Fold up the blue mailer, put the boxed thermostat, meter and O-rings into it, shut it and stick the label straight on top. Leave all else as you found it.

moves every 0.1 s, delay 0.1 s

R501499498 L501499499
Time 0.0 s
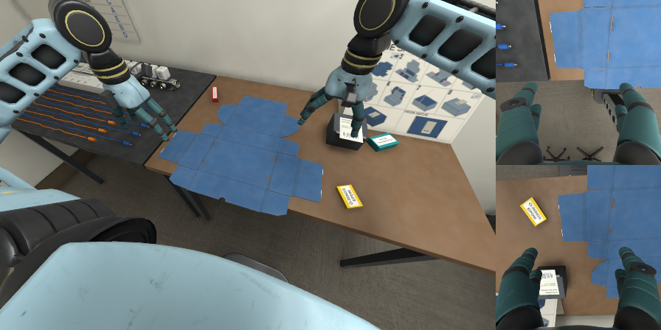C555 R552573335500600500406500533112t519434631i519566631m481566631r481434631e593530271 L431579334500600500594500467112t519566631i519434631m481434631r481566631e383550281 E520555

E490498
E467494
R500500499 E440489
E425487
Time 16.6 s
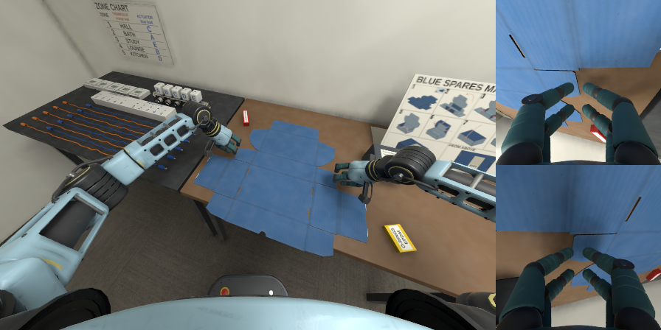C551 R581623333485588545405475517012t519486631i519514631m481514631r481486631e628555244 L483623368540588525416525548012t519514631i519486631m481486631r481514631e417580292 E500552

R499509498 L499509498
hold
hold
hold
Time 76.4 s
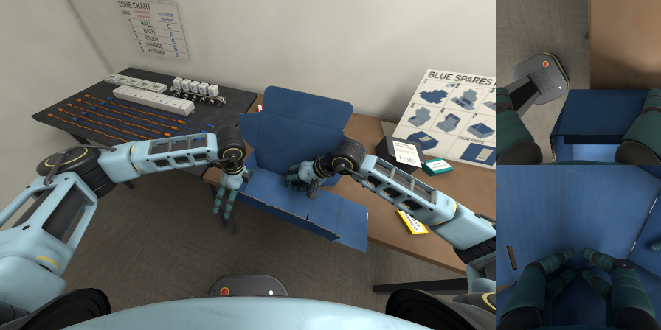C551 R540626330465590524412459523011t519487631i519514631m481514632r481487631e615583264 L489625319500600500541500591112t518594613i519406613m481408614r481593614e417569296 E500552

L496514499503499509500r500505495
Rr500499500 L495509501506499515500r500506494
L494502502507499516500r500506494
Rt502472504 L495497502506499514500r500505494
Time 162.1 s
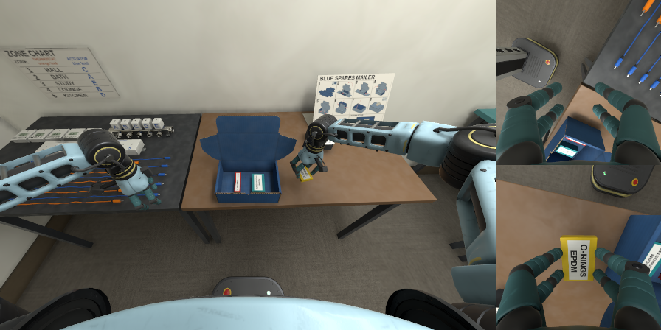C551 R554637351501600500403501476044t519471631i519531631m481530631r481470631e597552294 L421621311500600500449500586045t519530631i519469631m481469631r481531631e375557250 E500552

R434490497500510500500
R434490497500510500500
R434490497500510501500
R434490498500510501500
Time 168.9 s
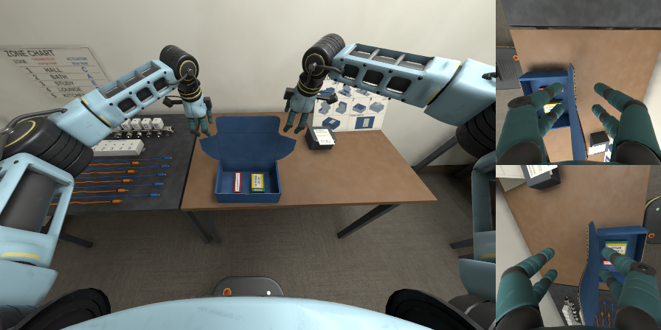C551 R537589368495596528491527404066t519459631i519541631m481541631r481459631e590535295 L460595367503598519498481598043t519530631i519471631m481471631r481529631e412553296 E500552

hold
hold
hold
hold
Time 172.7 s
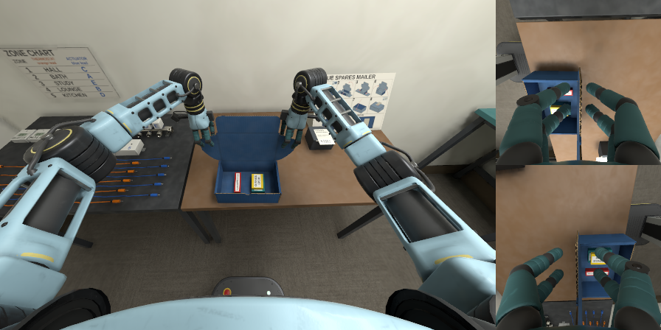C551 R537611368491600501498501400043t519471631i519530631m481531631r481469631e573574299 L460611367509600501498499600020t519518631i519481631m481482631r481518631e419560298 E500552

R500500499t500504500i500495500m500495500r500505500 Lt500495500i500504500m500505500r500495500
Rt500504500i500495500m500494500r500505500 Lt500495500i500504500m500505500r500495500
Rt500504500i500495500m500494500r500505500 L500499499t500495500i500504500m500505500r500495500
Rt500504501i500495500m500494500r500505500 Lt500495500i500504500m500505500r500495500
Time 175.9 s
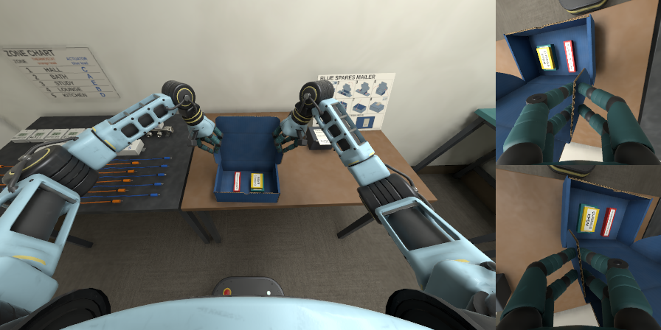C551 R529611359471595507405472489000t519491630i519505630m481507632r481493630e578586292 L468612358529595507405528509000t519506631i519491631m481492632r481506631e408566292 E500552

R496504488507513509500t500508498i500489495 L504503490506485492500
R498507482513507508500 L502506484512491492500
R500510478518503508500 L501508479517497492500
R501513476521500507500 L500511476520500492500
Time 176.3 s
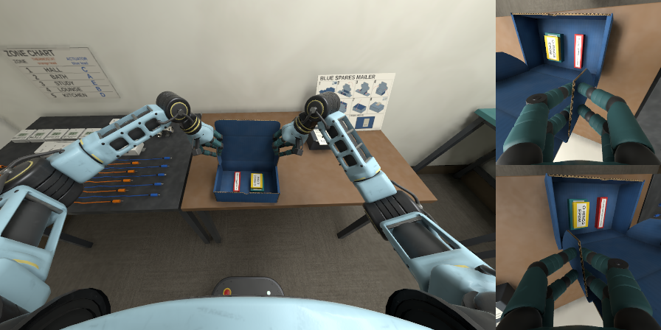C551 R528613357464592518407464501000t519491631i519506630m481507632r481493630e583593286 L469613356535592519407536496000t519506631i519491631m481491632r481506630e401569287 E500552

R501515476522498507500 L500513476522502492500m500516492r500490495
R501517477523497507500 L500515477522503492500
R501519479523496506500e520521445 L500516478522503493500
R501521480523496505500 L500518478522504494500
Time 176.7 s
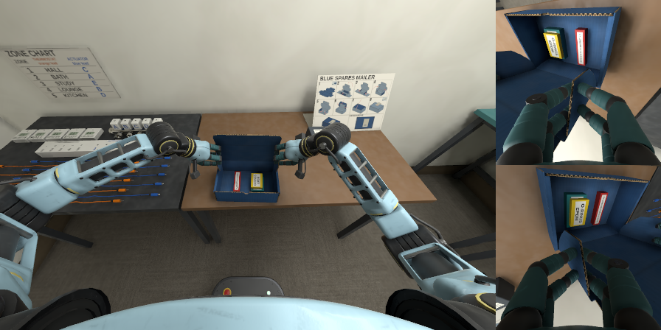C551 R528617349455579543411456488000t519492631i519507631m481508632r481494630e593602270 L469618349543579544411544509000t519505630i519490631m481491632r481505630e390573275 E500552

R501523480523497504500 L500520479523504495500
R501526481523497502500 L501523479523504497500
R501528482523497500500t500506498i500486493m500483492r500509497e504509446 L503524480523503499500e496528464
R501528485522497499500 L505523482521503500500e507546456
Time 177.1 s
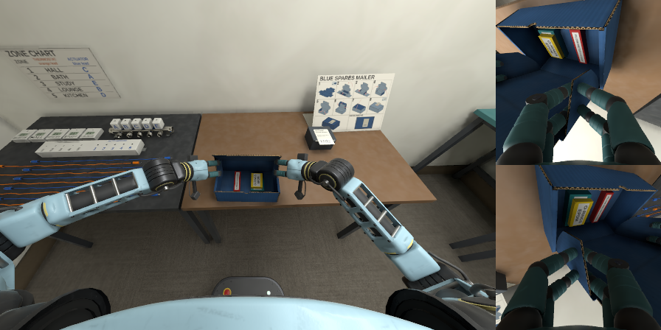C551 R528624343450562561414458473000t519492631i519508631m481509632r481494629e599607252 L469625342548562562413542525000t518505630i519490631m481491632r481506630e384577263 E500552

R500527487520498499500 L507521486520503500500e523567440
R499522491515498499500 L500519490515501500500e529563439
R498515494 L496514495t500493497i500514493r500488496e523541456
R498509497503499499500i500485492 L496508499503499501500e512518479
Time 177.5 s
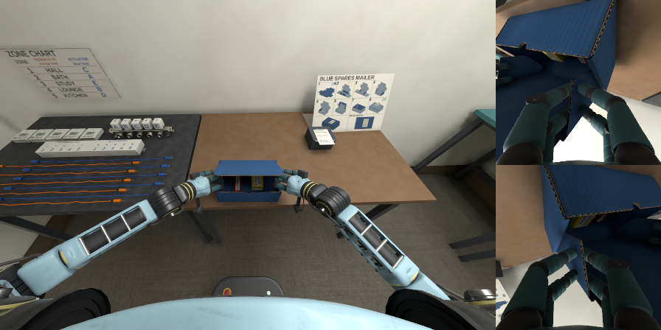C551 R529630340450548572414465463000t519492631i519508631m481507632r481493630e599609237 L471631338550548572414535536000t518506631i519490632m481492631r481508630e390595246 E500552

R499505499 Le504505494
hold
L500500500i500515492m500516492r500490497
hold
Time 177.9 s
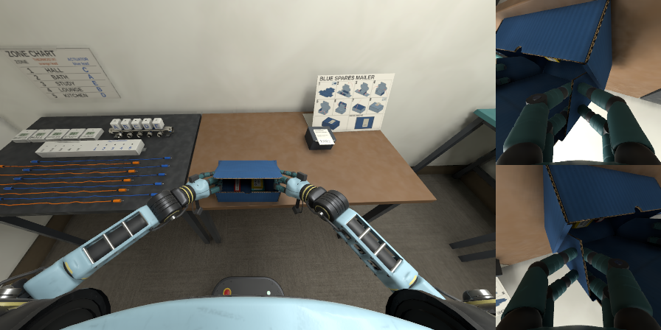C551 R528631339450546573414467462000t519492631i519508631m481508632r481493630e598609235 L470633338549546574413533536000t518506631i519490631m481491632r481506630e393600240 E500552

hold
hold
Rt500506498r500508497
hold
hold
R500500500500500500500
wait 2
Lm500517491r500492497
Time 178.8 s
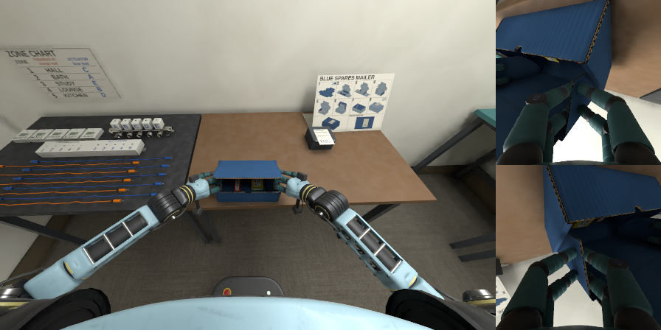C551 R528631339450546574414467462000t519491631i519507631m481508632r481493630e598609235 L470633338548547574413533536000t518506631i519490631m481491632r481506630e393600240 E500552

R500500499500500500500
hold
hold
hold
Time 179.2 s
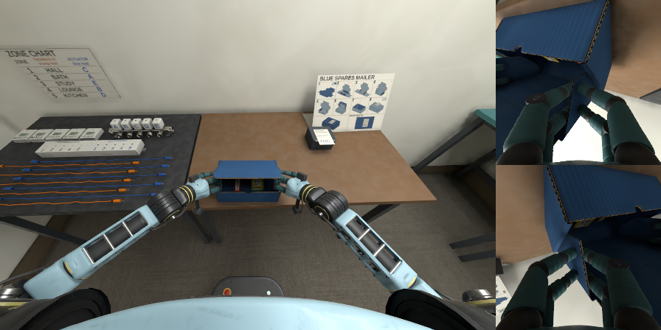C551 R528631339451546574413467463000t519491631i519507631m481508632r481493630e597610234 L470633338548547574413533536000t518506631i519490631m481490632r481506630e393600240 E500552

hold
Rt500503499i500492496m500491496r500504499 Lt500497499i500508496m500509496r500496499
Rt500499500i500499500m500501500r500501500 Lt500499500i500499500m500500501r500501500
Rt500498500i500502500m500502500r500498500 Lt500502500i500498500m500498500r500502500
R500500500t500496500i500504500m500504500r500496500 Lt500504500i500496500m500496500r500504500
Rt500490500i500511499m500512499r500488500 Lt500512500i500491500m500491499r500511501
Rt500482499i500516499m500517498r500480500 Lt500521500i500485500m500486499r500520501
R500499499t500483499i500513500m500512499r500486501 Lt500520499i500490499m500489499r500517500
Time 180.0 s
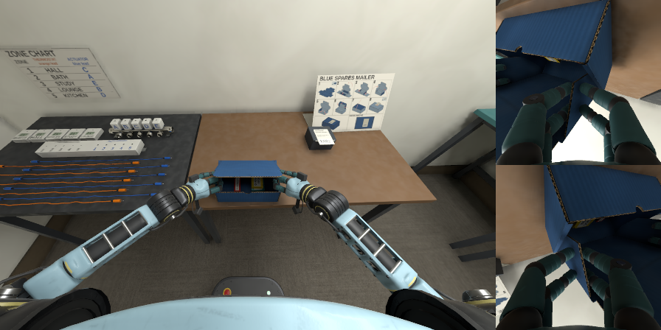C551 R528631339451546574413467462011t519485631i519512631m481514632r481488630e598609234 L470633338549547574413534536011t518512631i519485632m481486632r481511630e393600240 E500552

Rt500493500r500493501 Lt500511499r500509500
Rt500501501 Lt501500500r500502500
Lt500496501
Rt500503500
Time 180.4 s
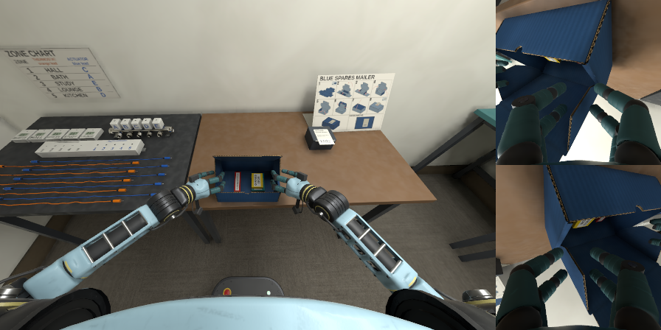C551 R528631339450546574413467462036t519472631i519525631m481525631r481475631e598609234 L470633338549547574413534536038t519529630i519475631m481475631r481526631e393600240 E500552

hold
Lt500499500
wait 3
R502497493499499500500 L498495493
R505492481 L495488482e496498480
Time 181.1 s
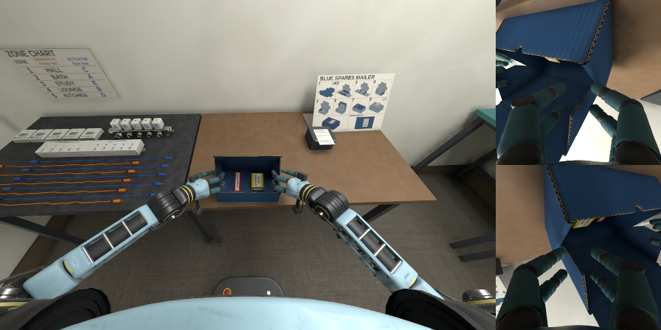C551 R528631339450546574413467462034t519475631i519525631m481525631r481475631e598609234 L470633338549547573413534536034t518525631i519475631m481475631r481525631e393600240 E500552

R508485469499499500500 L491481470e494495466
R511479461 L488476461e493491457
R510479465e514483471 L489478465e494489462
R506487479e507490481 L493486478
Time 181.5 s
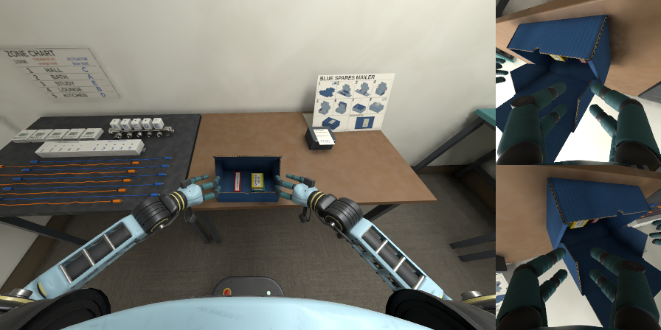C551 R532626328450547573414466462034t519475631i519525631m481525631r481475631e602605227 L466626327549547573413534536034t518525631i519475631m481475631r481525631e391598230 E500552

Re501497492
hold
R500500500
hold
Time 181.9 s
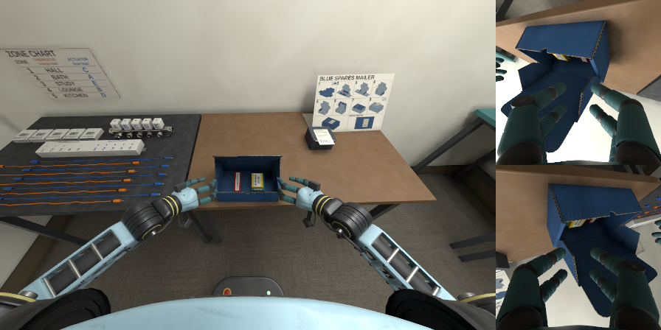C551 R533624325450547572414466462034t519475631i519525631m481525631r481475631e604603223 L465624324549547573413534536034t518525631i519475631m481475631r481525631e390596224 E500552

hold
hold
R504496503496496494500t500505500i500495500m500494500r500505500 L499500502497498496500t500506500i500494500m500494500r500506500e503504499
R508492507492493488500 L497500505494497491500t500517500i500483500m500483500r500517500e504505498
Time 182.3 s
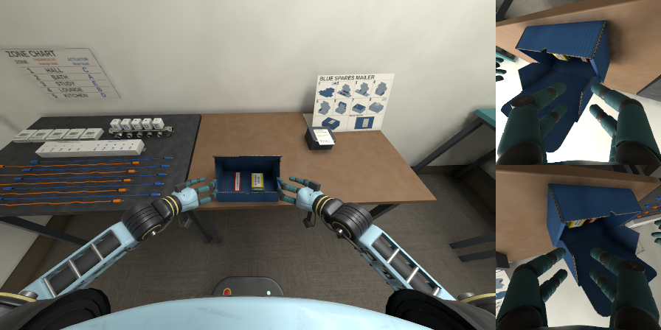C551 R533624325450547572414466462034t519475631i519525631m481525631r481475631e604603223 L465624324549547573413534536034t518525631i519475631m481475631r481525631e390596225 E500552

R512490510489491484500t500505500i500495500m500494500r500506500 L495500507492496488500
R513489510488491483500t500505500i500495500m500494500r500506500 L495500507492496487500i500489500
R513488510488490482500t500505500i500495500m500494500r500506500 L495500506492496487500
R512487509489490482500t500505500i500495500m500494500r500506500 L494500506492496487500
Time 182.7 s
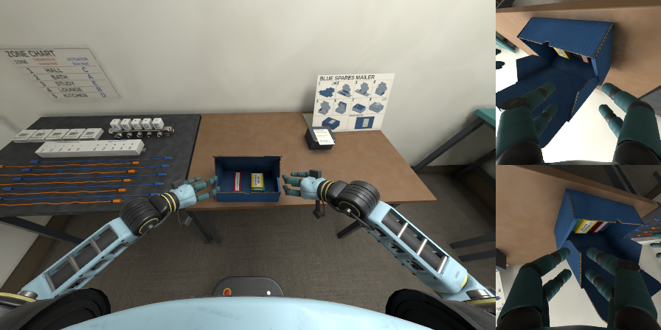C551 R536621328453565560413478456020t519482631i519519631m481518631r481482631e611598236 L464624326552546572418549529066t518541631i519459631m481459631r481541631e390596224 E500552

R511486509489489482500t500505500i500495500m500494500r500506500 L494499506492496488500
R509486509490488483500t500505500i500495500m500494500r500506500 L494499506491496488500
R507484509491487484500t500505500i500495500m500494500r500506500 L495500506491496488500
R505482509493485485500t500505500i500495500m500494500r500506500 L495500506491496487500e494494508
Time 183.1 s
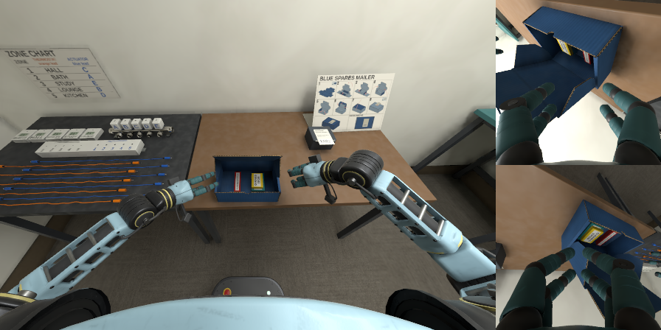C551 R540617331462581545416490446008t519489631i519513631m481511631r481489631e612594251 L462624329556545569425564519067t518542631i519459631m481458631r481542631e389595226 E500552

R503480509495483485500t500505500i500495500m500494500r500506500 L495500506492496487500e494493508
R501479509496482486500t500505500i500495500 L494500506492496487500e494493508
R499479509497481487500i500495500 L494500506492496488500e495494507
R498479509497481488500t500506497i500491496m500488495r500512495 L494500506492496488500e495495507
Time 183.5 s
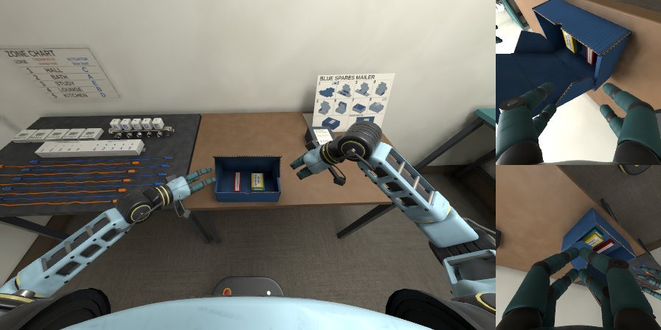C551 R541610335469589533428501430000t519494631i519508631m481507632r481493632e609591265 L460624331560543568436576508067t518542631i519459631m481458631r481542631e387593229 E500552

R498479509498481488500t500508496i500488494m500486493r500514493 L495499506492496488500e496495507
R498478508498480488500t500503499i500495498m500494497r500507497 L495500506491496487500
R498478508498480488500t500503499i500495498m500494497e489477530 L495499506491496487500
R498478508498481488500r500506497e493469529 L495500506491496487500
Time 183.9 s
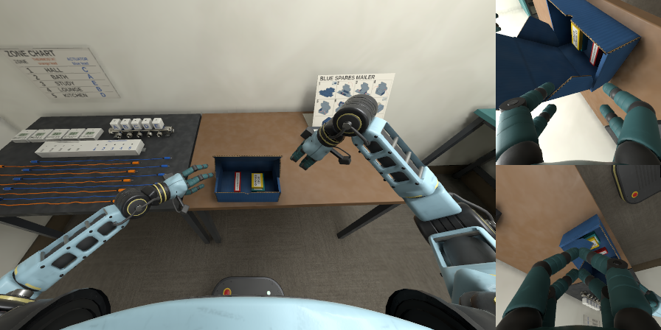C551 R541603338476594523448508415000t519495631i519507631m481506632r481494632e604586276 L458624333563541566448586497067t518542631i519459631m481458631r481542631e386591231 E500552

R497478508498481488500i500495498e494464528 L497500506492496488500
R496478508498481488500m500494497e493462526 L498500506492496488500
R494479508497481488500r500506497e490461525 L500501505492496488500
R491479508497481488500t500503498i500496498e486462524 L502502505492496488500
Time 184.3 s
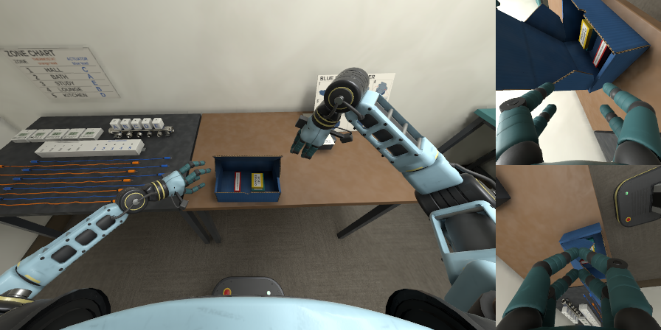C551 R540596341486598516471511405000t519495631i519507631m481506632r481494632e601575286 L457625336566538565462591485067t518542631i519459631m481458631r481542631e386591232 E500552

R485479508497481488500r500505497e481461524 L511503505493496489500
R477481507497481489500e475461524 L519505503495497492500
R462487505496485492500t500502499m500495497e466462525 L523505501
R449493502495490495500e458467524 L522506500
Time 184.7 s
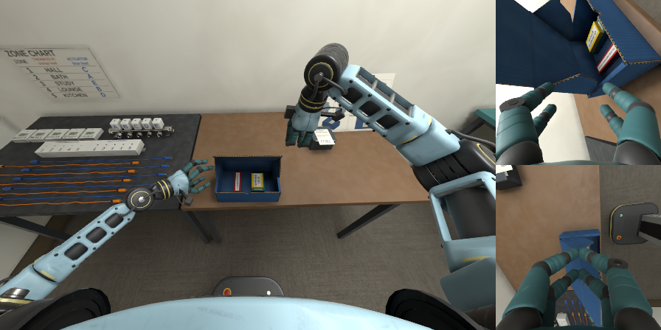C551 R534589344497600509495509401000t519495631i519507631m481506631r481494631e595561294 L461626338567534566475594477067t518542631i519458631m481458631r481542631e389596234 E500552

R440499500495495497500i500496498e450477523 L515508499
R435502499496498499500e445487519 L508510498
R433505497496500500500r500505498 L503513498
R435506495496500501500 L501512499
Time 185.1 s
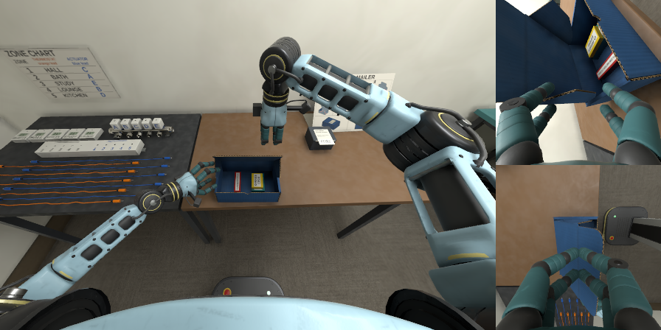C551 R516589344501600503502503400000t519494631i519507631m481506631r481494631e578552302 L466629338567534566475594476067t518542631i519459631m481458631r481542631e392600235 E500552

R447513484494500501500r500504498 L500509499500500500500e501500503
R460520472492500501500m500496498
R472526467491501501500t500502499 Lt500505500
R478527467492501501500 Lt500508500
